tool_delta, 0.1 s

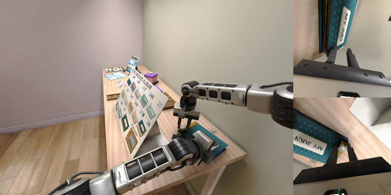R 181 426 455, 0 100 0, -95 0 30, 29. L 262 419 328, 78 46 42, 41 -89 21, 30. Base. Camera 1276, 0 49 87, 100 0 0

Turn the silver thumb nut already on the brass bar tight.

R500500500500500447500 L501496501501500500501 B500500500
